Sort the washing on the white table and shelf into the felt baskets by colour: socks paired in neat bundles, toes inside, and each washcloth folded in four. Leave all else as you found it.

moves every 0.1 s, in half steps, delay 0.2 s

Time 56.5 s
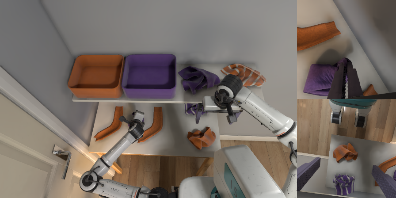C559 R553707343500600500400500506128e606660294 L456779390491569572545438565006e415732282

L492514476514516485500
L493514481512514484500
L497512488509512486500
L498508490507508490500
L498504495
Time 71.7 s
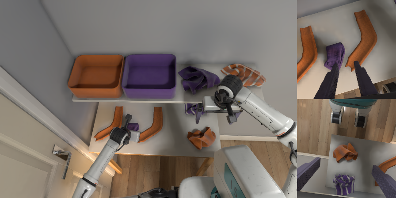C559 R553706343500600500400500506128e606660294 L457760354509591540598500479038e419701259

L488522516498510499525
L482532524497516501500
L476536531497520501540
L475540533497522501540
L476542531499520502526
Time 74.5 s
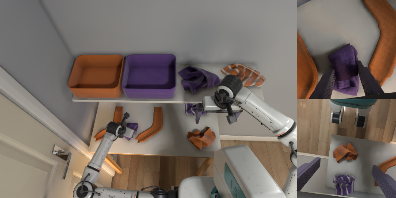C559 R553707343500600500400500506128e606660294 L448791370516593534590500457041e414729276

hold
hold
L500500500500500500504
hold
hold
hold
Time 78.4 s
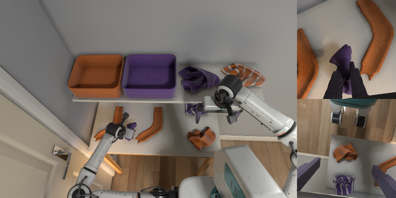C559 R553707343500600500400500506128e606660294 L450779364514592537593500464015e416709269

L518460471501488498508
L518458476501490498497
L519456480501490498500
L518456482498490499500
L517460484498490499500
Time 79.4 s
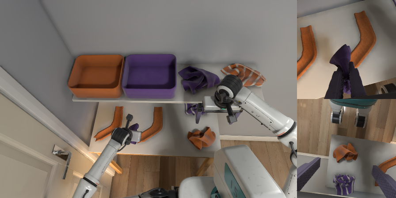C559 R553707343500600500400500506128e606660294 L459758353507591540598500482013e422694258

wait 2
R500498500 L500498500
R500490500e500492500 L500490500e502486501
R500478500e500478500 L500478500e502472501
R500466500e500464500 L500466500e502464501
R500458500e500460500 L500458500e500458500
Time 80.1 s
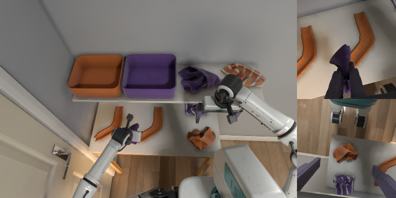C559 R553705343500600500400500506128e606657294 L459756353507591540598500482013e422691258

R500450500e497460501 L500450500e502456501
R500450500e497460501 L500450500e502458501
R500458500e498460499 L500458500e500460500
R500462500e500460500 L500462500e500460500
R500460500e500460500 L500460500e500460500
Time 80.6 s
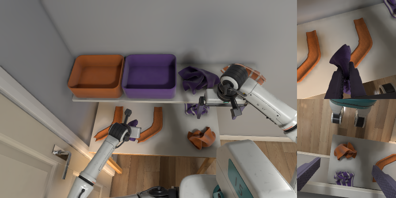C559 R553692343500600500400500506128e605646294 L459743353507591540598500482013e422680258

R500458500e500460500 L500458500e500460500
R500462500e500460500 L500462500e499460502
R500462500e500460500 L500462500e500460500
R500460500e500460500 L500462500e500460500
R500460500e500460500 L500460500e500460500
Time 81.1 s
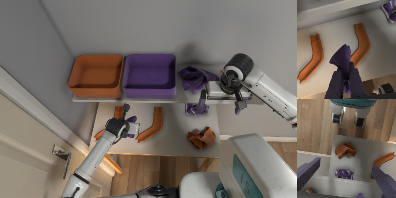C559 R553681343500600500400500506128e605635294 L459732353507591540598500482013e422668258

R500460500e500460500 L500458500e500460500
R500462500e502460501 L500462500e500460500
R500462500e502460501 L500462500e500460500
R500460500e500460500 L500460500e500460500
R500460500e500460500 L500460500e500460500
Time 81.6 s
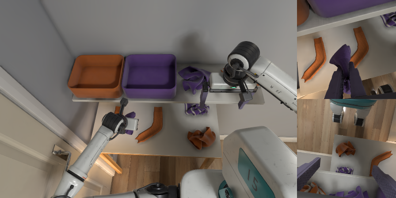C559 R553670343500600500400500506128e605624294 L459721353507591540598500482013e422657258

R500468500e503460499 L500468500e499460502
R500480500e505466498 L500480500e499468502
hold
hold
hold
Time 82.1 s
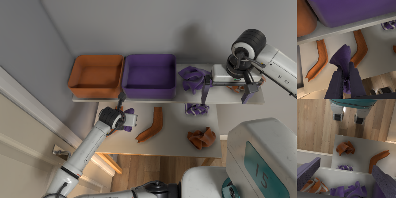C559 R553662343500600500400500506128e606615294 L459713353507591540598500482013e422649258

hold
hold
L499480497
L499462497500498500500
L500444496500496500500
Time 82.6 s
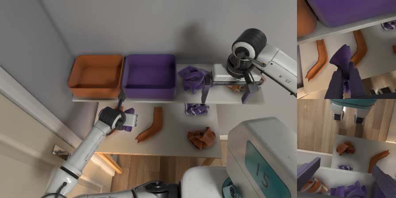C559 R553662343500600500400500506128e606615294 L459712353507591540598500482013e422649257

L500432496
L500426496498498499500
L500428496498496499500
L500428496500496500500
L500426496500496500500
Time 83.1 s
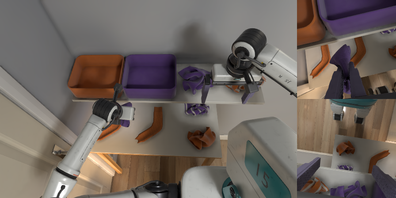C559 R553662343500600500400500506128e606615294 L459693351506591540599500485013e426643256

L502428501500496500500
L504432511500496500500
L505434522500494500500
L506438534500492500500
L510446543502494501500e526468543
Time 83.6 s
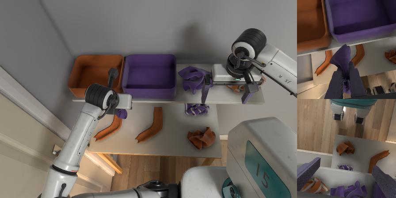C559 R553662343500600500400500506128e606615294 L460674353504592540599500489012e432634259

L511456550502496501500e519478552
L509474560500496500500e514486562
L512488568e514490567
L513494573e514496567
L514492571e513502569
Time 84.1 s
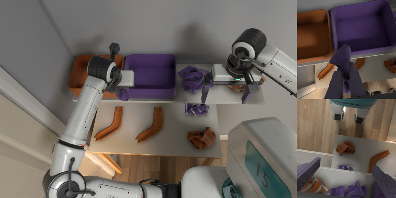C559 R553662343500600500400500506128e606615294 L463664368503592540600500493012e439627274

L512492563e514506562
L509494555e514508553
L508494544e510508543
L505496531e508504529
L503498517e506502512
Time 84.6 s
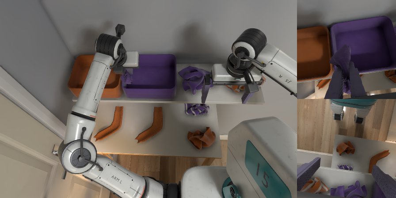C559 R553662343500600500400500506128e606615294 L466662385503592540600500493012e443628291

Le502500501
hold
hold
L500510509
L499522520
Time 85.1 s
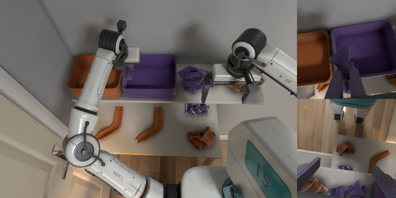C559 R553662343500600500400500506128e606615294 L466662387503591540600500493012e444628293

L501534530498500499500
L502540537498500499500e503516535
L502544541497500501500e502524541
L502544541e506520538
L502546537498500499500e508516530
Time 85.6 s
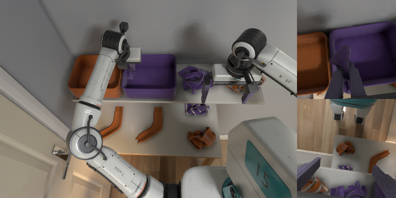C559 R553662343500600500400500506128e606615294 L467671395503592538600500493012e445632301

L503546530e506514525
L501552521e495514515
L500558509e484516506
L500558504
L500558504
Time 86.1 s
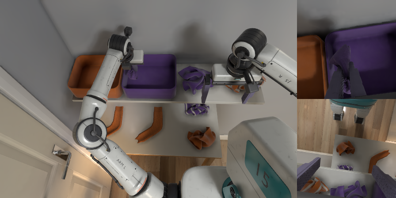C559 R553662343500600500400500506128e606615294 L467685402503593537600500493012e444636306

L500552504
L501544503
L501536503
L499526502
L500512500
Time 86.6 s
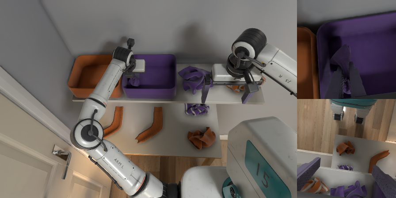C559 R553662343500600500400500506128e606615294 L467699403503593538600500493012e441640307

hold
L500500500
hold
L500500500499500502507
L503500499
L504502500500500500526
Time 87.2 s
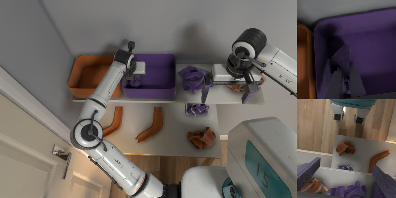C559 R553662343500600500400500506128e606615294 L467701403503593538600500493012e441640307

hold
hold
L500500500
L500500500500500500519
hold
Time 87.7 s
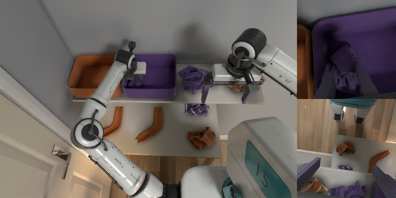C559 R553662343500600500400500506128e606615294 L468701403503593538600500493038e441640307

hold
hold
hold
hold
hold
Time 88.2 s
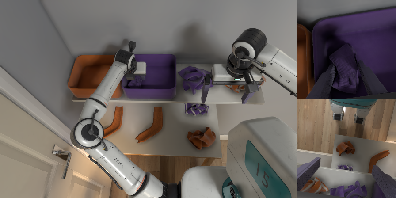C559 R553662343500600500400500506128e606615294 L468701403503593538600500493057e441640307

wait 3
L499488497
L499474493
L501460489
L502452487
L499450484
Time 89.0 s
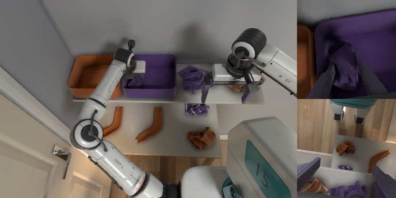C559 R553662343500600500400500506128e606615294 L468696402503593538600500493057e442638306

L496452480
L494452475e496492485
L494454475e494494484
L493460477
L496466480
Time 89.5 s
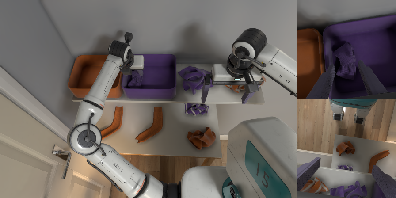C559 R553662343500600500400500506128e606615294 L467682396503593538600500493057e441635301

L497474483
L497480488
L498490495
hold
L500500500
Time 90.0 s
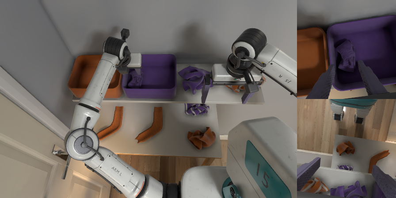C559 R553662343500600500400500506128e606615294 L466675392503593538600500493057e441633298

hold
L499500497
L494502484
L487502467503500499503
L479500448507500499500
L475500432507502499505
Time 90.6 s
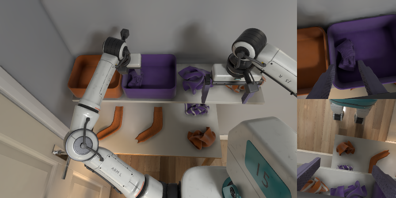C559 R553662344500600500400500506128e606615294 L465676390503593538600500493057e438634295

L473502427506502501500
L474502430504502500506e449550444
L474502430505502498500
L473506431505502498500
L468524447507502499500
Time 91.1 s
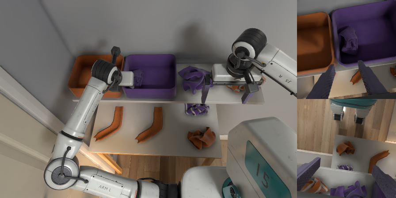C559 R553662343500600500400500506128e606615294 L458676371504589545600500491063e424647278

L462544464507502499500
L459556475509504500500
L458560482509504500500
L461564490509502500500
L462564495509502500500e513640524
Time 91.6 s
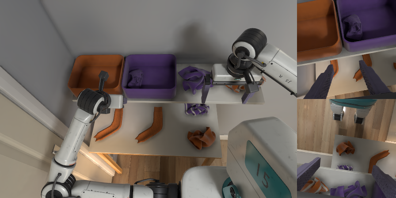C559 R553662343500600500400500506128e606615294 L449686360507584553599500488063e414680275

L463568502507500499500e519612502
L465570508506498501500e519590483
L468562511506498501500e515564469
L473552509506500501500e511544463
L479540507506500501500e510532469
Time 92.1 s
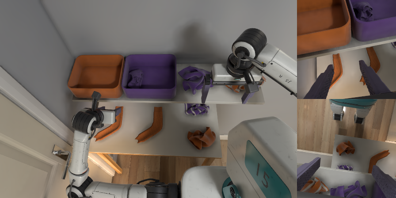C559 R553662343500600500400500506128e606615294 L439704360508579561599500487063e418710275

L485528504504500500500e512528484
L492516503
hold
hold
hold
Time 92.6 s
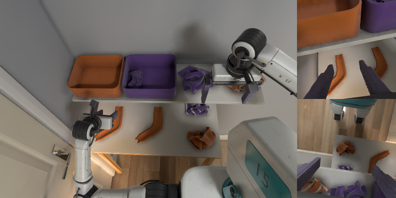C559 R553662343500600500400500506128e606615294 L435712362508577564599500487063e421717270

R500502500 L500502500
R500510500e500512500 L500510500e500512500
R500522500e498526499 L500524500e500524500
R500534500e498536499 L500534500e500534500
R500542500e500540500 L500542500e500542500
R500550500e504542502 L500550500e504548497
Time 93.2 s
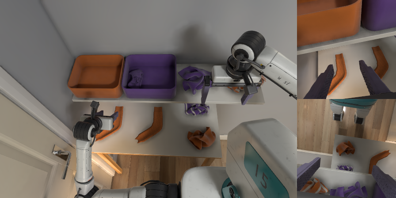C559 R553665343500600500400500506128e606620294 L435716362508577564599500487063e421722270

R500550500e504540502 L500550500e504548497
R500542500e502540501 L500542500e501542498
R500538500e500540500 L501538498e500540500
R500540500e500540500 L501540498e500540500
R500542500e500540500 L502542501e500540500
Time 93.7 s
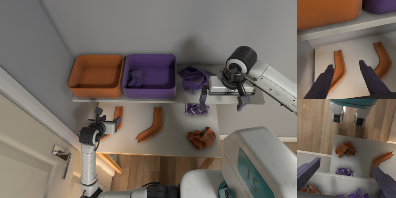C559 R553678343500600500400500506128e607631294 L435728362508577564599500487063e421734270

R500538500e498540499 L499538502e499538502
R500538500e498540499 L500536500e499538502
R500540500e500540500 L500538500e500540500
R500540500e500540500 L500540500e500540500
R500540500e500540500 L500542500e501540498
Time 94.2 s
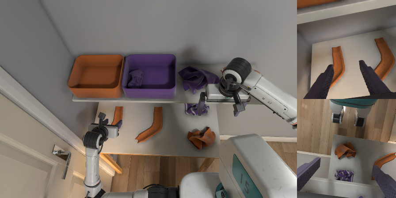C559 R553689343500600500400500506128e607642294 L435739362508577564599500487063e421745270

R500538500e499540502 L500540500e500538500
R500538500e500540500 L500538500e500540500
R500538500e500540500 L500538500e499538502
R500538500e498540499 L500538500e499538502
R500532500e496540500 L500532500e496534503
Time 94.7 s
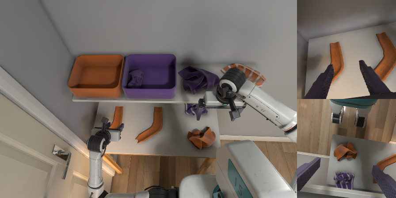C559 R553700343500600500400500506128e607653294 L435751362508577564599500487063e421756270

R500522500e496534500 L500522500e496524503
Re497516501
R500502500
hold
hold
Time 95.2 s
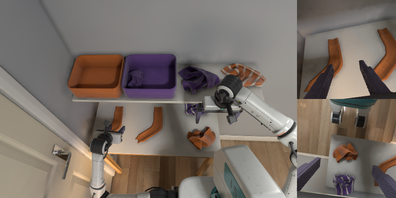C559 R553706343500600500400500506128e606660294 L435756362508577564599500487063e420761270

hold
L497508512
L492516525503498499500
L488524539504498500500
L484530546504500500500
